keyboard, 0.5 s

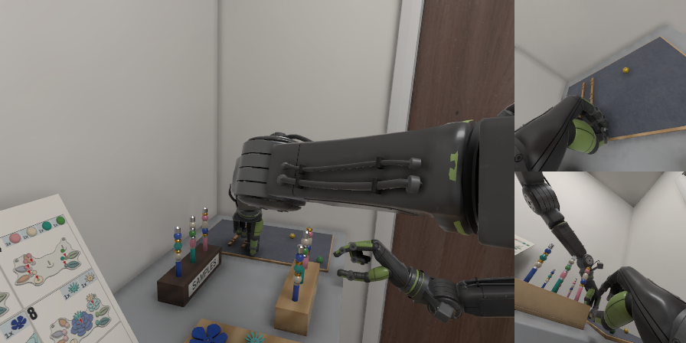R 200 345 650, -94 26 20, -21 -95 23, 15, tips 15 26 125, 15 68 125, 7 43 74, -10 40 66, -22 39 60. L 1 380 781, 0 100 -1, 4 -1 -100, 5, tips 15 -36 124, 24 -56 125, 6 -55 125, -10 -40 64, -22 -39 59. Base. Camera 404, 1 21 98, 100 -3 0

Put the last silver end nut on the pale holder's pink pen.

R> x1 L> d4 r26 s5 e1 x5 thumb -1 1 0 ring 0 0 -1 little 0 -1 -2
